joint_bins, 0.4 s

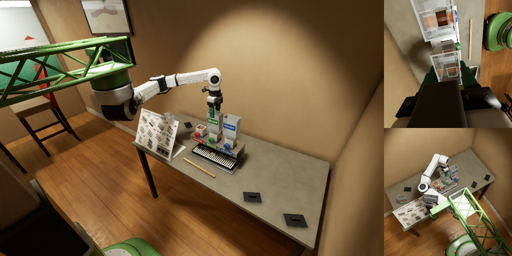R joints -29 83 83 87 -83 -96 33, 827 -141 365, 0 -1 -100, -100 0 0, 55. Torso joints 594. Base. Camera 33 -642 890, 62 55 -55, 62 -78 -8

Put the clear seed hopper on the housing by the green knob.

128 128 128 128 128 128 128 207 128 128 128 128
